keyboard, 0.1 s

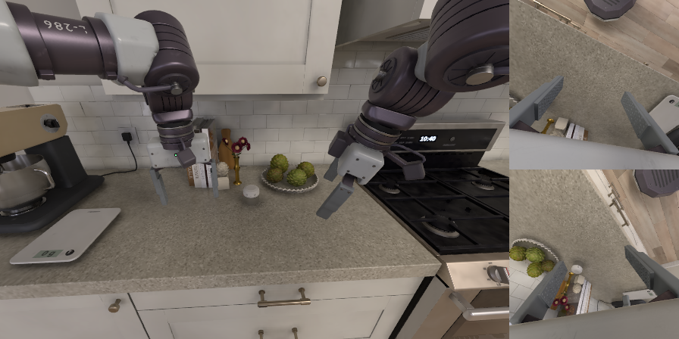R 154 218 341, -21 93 31, -38 22 -90, 104. L -149 247 375, 2 100 6, -97 3 -23, 104. Camera 1360, 0 44 90, 100 0 0

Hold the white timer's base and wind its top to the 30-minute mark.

R> a8 f11 w13 i6 q9 l3 L> d6 w7 i1 q2 l1
